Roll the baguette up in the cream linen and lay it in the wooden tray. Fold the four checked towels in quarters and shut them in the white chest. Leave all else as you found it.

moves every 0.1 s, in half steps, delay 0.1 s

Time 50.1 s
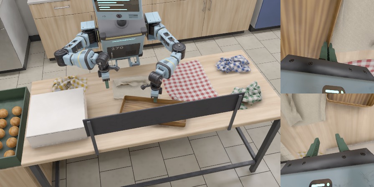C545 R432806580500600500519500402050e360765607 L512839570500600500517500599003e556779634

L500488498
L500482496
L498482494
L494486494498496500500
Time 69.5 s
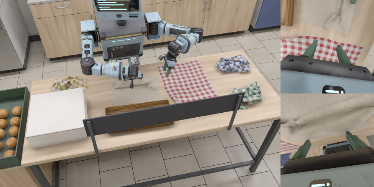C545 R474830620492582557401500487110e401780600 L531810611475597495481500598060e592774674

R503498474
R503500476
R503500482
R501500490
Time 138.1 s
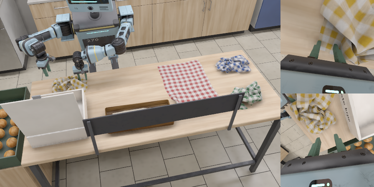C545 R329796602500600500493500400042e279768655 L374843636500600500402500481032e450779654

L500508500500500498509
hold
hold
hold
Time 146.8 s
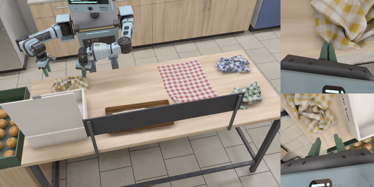C545 R329796601499600500497500400042e279769655 L377836638485599496402486510003e462776653

R532518494498468508500e517490483 L516494507490522507500
R542524492498468508500e521498479 L518494507490522507500
R548526493498466508500 L516494509490522507500
R555526491496466508500 L516494509488522507500
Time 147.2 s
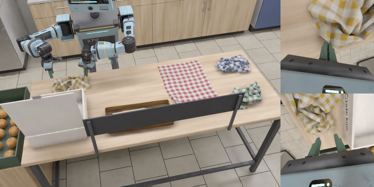C545 R335799600494600497518498402042e283766651 L380835639479598492405482525003e470776653

R555528491496468508500 L516494509490522507500
R553528491498468508500 L516496509490522507500
R551528491498468508500 L514496509490522507500
R547524491498468508500 L512496507487522509500
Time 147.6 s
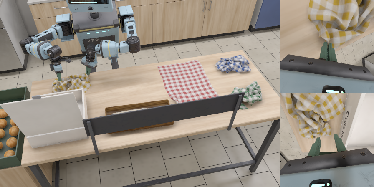C545 R348806598489599492545498411042e290768645 L384833641471595487413479544003e478776654

R538518492496468506500 L508496504489522509500
R526514493496468506500 L504498504490522507500
R516510497498470508500e510492495 L502498502490520505500
R508506498498482504500e504494498 L502500500494512504500
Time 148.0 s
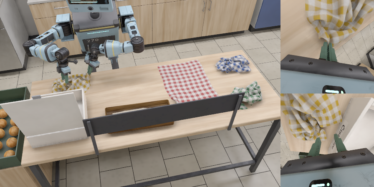C545 R356810597486598487566499425042e296769641 L386832642463591484423479560003e484777655

hold
R500500500500500500500
hold
hold
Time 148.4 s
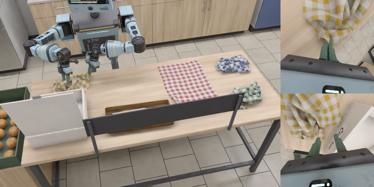C545 R357811596486598485572500430042e297768641 L386832642460590484426479564003e486778656

hold
R500506498496492504500
R502514496492486508500
R508526494490484507500 L500500500498502500500
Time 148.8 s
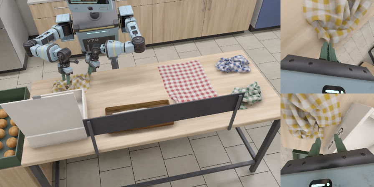C545 R358811596484597482574500433042e297768641 L386832642460590484426479564003e486778656

R512536493488484507500
R513544491488486507500 L500500500500500500500
R513548489488486507500
R513550489489484509500
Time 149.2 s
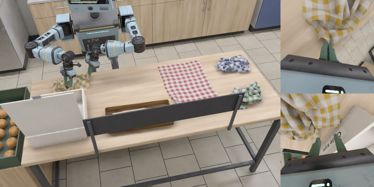C545 R360818594482595473581499441042e298771640 L386832642460590484427480565003e486778656

R513548489489484509500
R511546489490484507500
R509540488490486505500e504512498
R503536490492492504500e504508498
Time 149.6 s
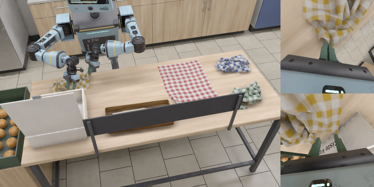C545 R363830592480590462588500452042e300776639 L386832642460590484426479565003e486778656

R501530490
R499528490
R499526488500500500500
R498524492
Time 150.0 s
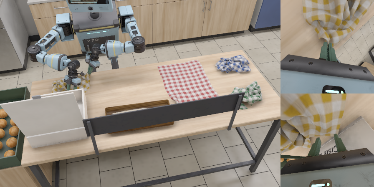C545 R363837589479589459589500454042e301778638 L386832642460590484426479565003e486778656

R498520494
R500516496
R500514498
R500512500
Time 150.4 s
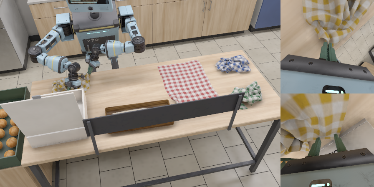C545 R363841588479589459589500455042e302780638 L386832642460590484426479565003e486778656

R500510500
R500508500
R500506500
hold
hold
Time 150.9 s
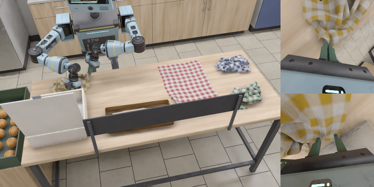C545 R363842588479589459589500454042e302781638 L386832642460590484426479565003e486778656

R500506500500500500490
R500508500500500500490
hold
R500508500502500498503
R500508500502500498495
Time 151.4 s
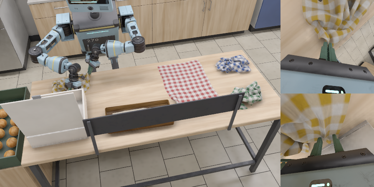C545 R363842588479589459589500454032e302781638 L386832642460590484426479565003e486778656

hold
R498506500
hold
R500506500500500500492
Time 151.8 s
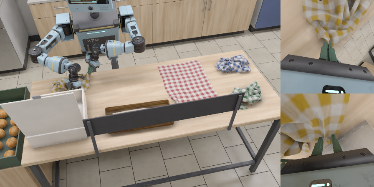C545 R363842588479589459589500454028e302781638 L386832642460590484426479565003e486778656

hold
hold
hold
R498506500502500500493
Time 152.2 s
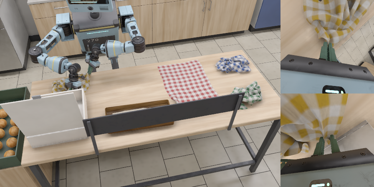C545 R363842588479589459589500454020e302781638 L386832642460590484426479565003e486778656

hold
hold
hold
R500506500500500500493
R500506500500500500493
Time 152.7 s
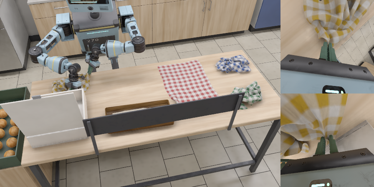C545 R363842588479589460589500454013e302781638 L386832642460590484426479565003e486778656

hold
hold
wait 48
R500498504506506496500 L506496498498506496500
R500488508510514493500 L512490499494510492500e502474500
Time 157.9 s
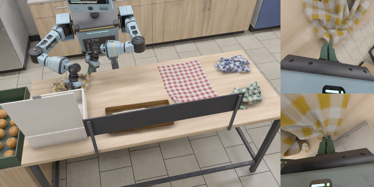C545 R363842588479589459589500454003e302781638 L386832642460590484426479565003e486778656

R499472512511516491495 L520480499493512490500
R499456516511516491500 L528474500495512488500
R499448518512516493500 L534468498495512488500
R501444518512516493500 L536464496495512490500
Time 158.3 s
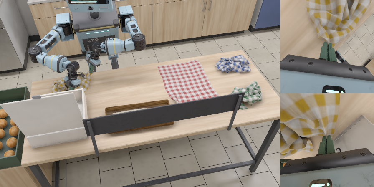C545 R363837591481593469583499445003e301779638 L390828642466592483431488571003e487772656

R501442518512516493500 L536464496495512490500
R501446518510516493500 L536462496493512490500
R501446516505514490500 L536462496493510488500
R501450514499514488500 L536462496493508488500
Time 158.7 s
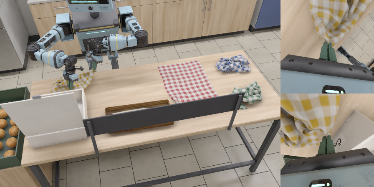C545 R363826594482596478577500437003e301775638 L397821641471594481436495577003e492765658

R503448512495514488500e483478509 L534458494493508488500
R505450514493514490500e488476507 L536458492493508488500
R507448514493514490500e490478507 L540456492493508488500e517462517
R507448514495512488500 L541452490493508488500e521460519
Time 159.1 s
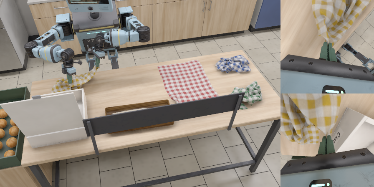C545 R363815597488597478570492429003e298770640 L405813640478595478441505581003e496758661

R507448514495512488500 L539450490493508488500e521464519
R507446514495514488500 L541450488493508488500e521470519
R509446515495514488500 L541450488493508488500e521468521
R511444515493512488500 L541446488493508488500
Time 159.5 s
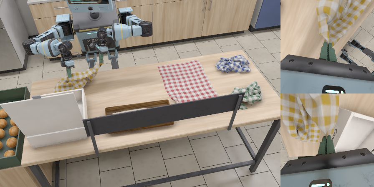C545 R365802601495596474560481422003e296766641 L415801637486595473448516584003e500751665

R509444513493512488500 L541444490493508488500
R509446513495514488500 L541446490493508490500
R511444513495514488500 L539446488491508489500
R511444511493512490500 L537446488491508487500
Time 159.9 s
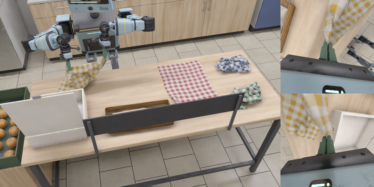C545 R367789604502595469550472418003e295762642 L424789635492594468455525586003e504745670

R512442509493512488500 L535446490493508488500
R514444507495512488500 L534444492493508488500
R514442507492510492500e508464504 L534444492491506489500e511470525
R514440507490508493500e505448512 L533440490490504491500e511470527
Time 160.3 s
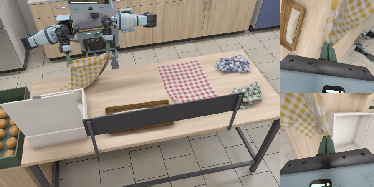C545 R370777606507593464539464415003e297757643 L432777632498593463463534586003e507740674

R516434507490506493500e509450511 L533436490490502491500e509474525
R518430507492504494500e520460503 L532432492490504493500e509478523
R522426505490504495500e526460501 L533428490490504493500e507476522
R524426505490506495500 L535426490490504491500e503474522
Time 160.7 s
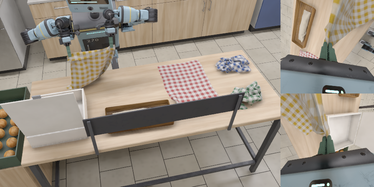C545 R373763607509590457534457416003e299747644 L439763630502590456468542585003e509734680

R524424507490506495500 L534424492490502491500e503474522
R522422507490506493500 L534422492490502493500e501476522
R522426507490506493500 L532426492490504493500e499476520
R524428505490506495500 L531428490490504491500e497476520
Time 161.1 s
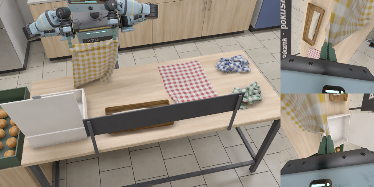C545 R378748608510587451529451418003e306738645 L446748628505587450472549583003e510728684

R522430505488504495500 L529432492490502491500
R520434505488504495500 L527436491490502491500
R518440503490506493500 L524440493490504491500
R518448503490506493500 L522446493490504493500
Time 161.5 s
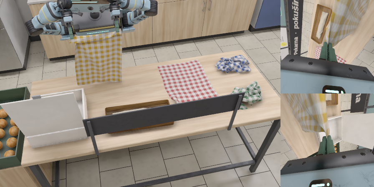C545 R383731610512582444523443421002e313730647 L453731626509582444477557579003e509724688

R514456503490506495500 L520454493488502493500
R512462501490506495500 L516464495490502491500
R506472500490506493500 L510474497490504491500
R504484500490504495500 L506482496490504493500
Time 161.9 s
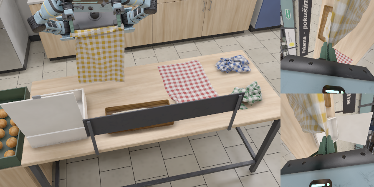C545 R387721610512577438517437425002e318725649 L457721625511578438482563576003e508721690

R500492498494502498500 L504492498494502496500
hold
hold
hold
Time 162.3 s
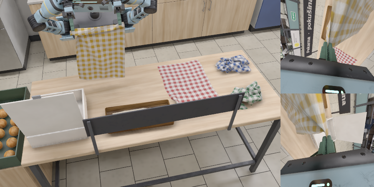C545 R388718610513574435515433427003e318724649 L458718624512574434486567573003e508721691

hold
hold
hold
hold
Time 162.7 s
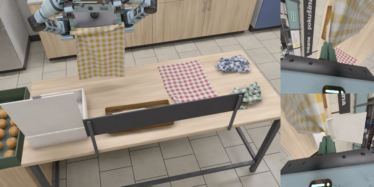C545 R388718610513574435515433427003e318724649 L458718624512574434486567573003e508721691

hold
hold
hold
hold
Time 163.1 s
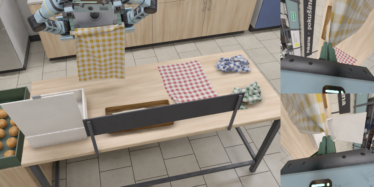C545 R388718610513574435515433427003e318724649 L458718624512574434486567573003e508721691

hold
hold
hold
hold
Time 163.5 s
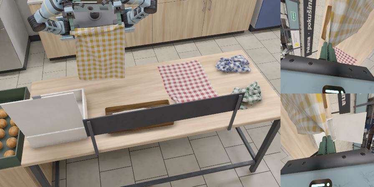C545 R388718610513574435515433427003e318724649 L458718624512574434486567573003e508721691

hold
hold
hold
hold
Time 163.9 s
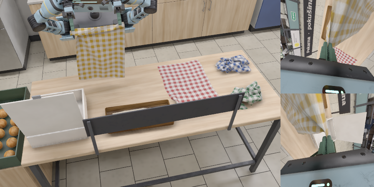C545 R388718610513574435515433427003e318724649 L458718624512574434486567573003e508721691

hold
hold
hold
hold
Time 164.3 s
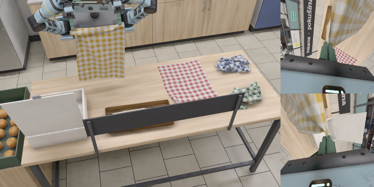C545 R388718610513574435515433427003e318724649 L458718624512574434486567573003e508721691

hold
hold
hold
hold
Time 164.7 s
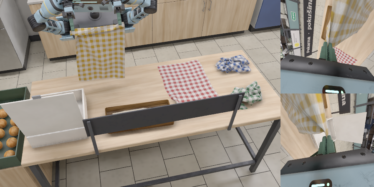C545 R388718610513574435515433427003e318724649 L458718624512574434486567573003e508721691

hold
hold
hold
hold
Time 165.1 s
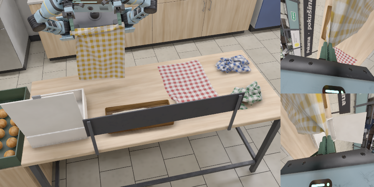C545 R388718610513574435515433427003e318724649 L458718624512574434486567573003e508721691

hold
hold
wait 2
B501502500
B503509500
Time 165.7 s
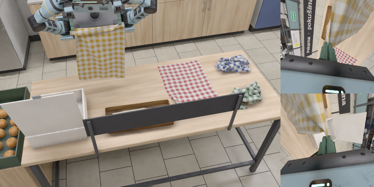C545 R388718610513574435515433427003e318724649 L458718624512574434486567573003e508721691

B505517500
L508502498 B507525501
R508502500 B509529501
B509530501
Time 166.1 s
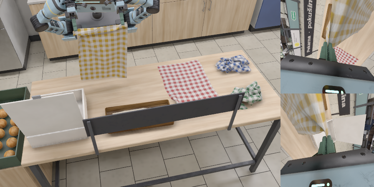C545 R394718610513574435515433427003e324724649 L464718624513574434486567573003e515721690

B508527501
B507521501
B505515500
hold
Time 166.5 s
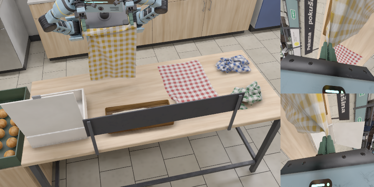C545 R407718609513575435515433427002e337724647 L477718623512574434486567573003e528721689

R494500500
hold
hold
hold
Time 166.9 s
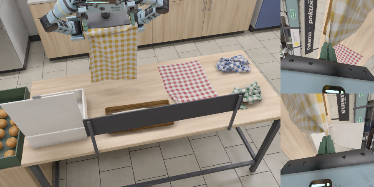C545 R408718608513574435515433427002e339724647 L478718622513574434486567573003e529721689

hold
hold
hold
hold
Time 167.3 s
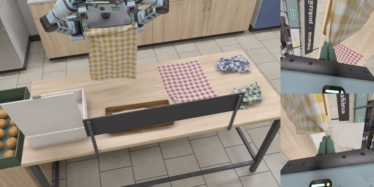C545 R409718608513575435515433427003e339724647 L479718622512575434486567573003e529721689

R500500500 L500500500
hold
R500500498 L500500498
R500500492 L502500492
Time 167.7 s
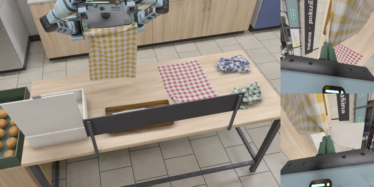C545 R409718608513575435515433427002e339724647 L478718622513575435486567573003e529721689

R503502482 L505502484
R506506470 L508504470
R506508458 L510504456502500500500
R507508444502500500500 L513504445
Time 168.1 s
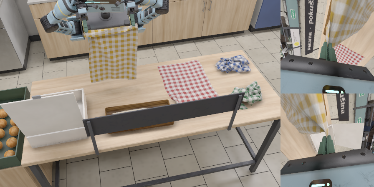C545 R410719605513575435515433427002e340725646 L479719619513575435486567573003e528721688

R509508436 L513506439
R512512431 L516508431
R510514426 L516510429e475504475
R510514426500502500500 L516510427500500500500e473504477
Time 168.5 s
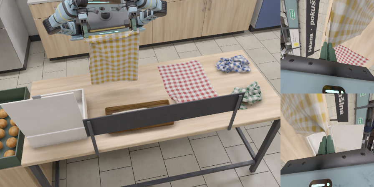C545 R412721592513576436515435426003e344727643 L482720606512576436486566574003e524723682

R510514426 L516508427
R510514428 L518508429
R510514432e532504494 L518510435500498498500
R507514442 L515510443
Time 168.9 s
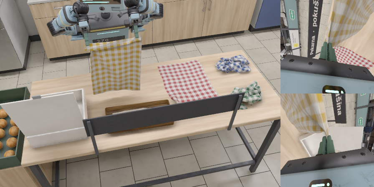C545 R415725576513576437515435425003e352729640 L485722590512576436486565575003e517725676

R505514452 L513512453
R502516462500502500500 L510510464
R501514474 L509510476500500500500
R501514486 L507512488502500500500
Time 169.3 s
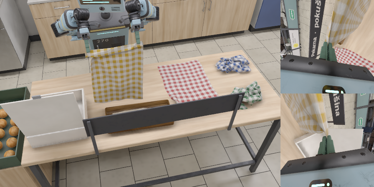C545 R416728566513576437515435425003e358730639 L487725579512576436485565575003e511727671

R498516494502500500500 L504514496
R496518498 L504516498502498498500
R496518498502502502500 L504518498
R496518496502502502500 L502518498502500500500
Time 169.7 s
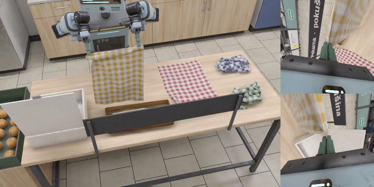C545 R417731564513577438515436424003e358732638 L487728578512577437485564576003e511728670

R498520498 L504520500502500500500
R498520500502500500500 L504520500502498500500
R496518502504502500500 L504518502504498498500
R494518506506502500500 L502518508506500500500
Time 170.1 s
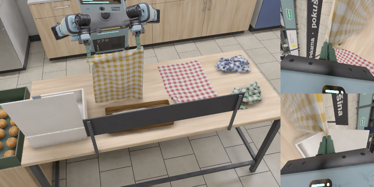C545 R417736563513578439515437424003e357734637 L487732577511578439485562577003e512730669

R493520512506500502500 L501520514506500500500e514500505
R493520520506500502500 L501520522506498500500
R492520528506502502500 L498518528506498500500
R490520532506502500500 L496520532506500500500
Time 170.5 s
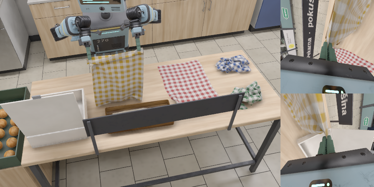C545 R416740566512580442516441421003e355736636 L487737580511581442485559579003e515731670

R490522532508500500500e474504501 L496522534506500500500
R490526532508500502500 L496524534508498500500
R490528534508502502500 L496526534510498501500
R490530534510502503500 L496530536510500501500
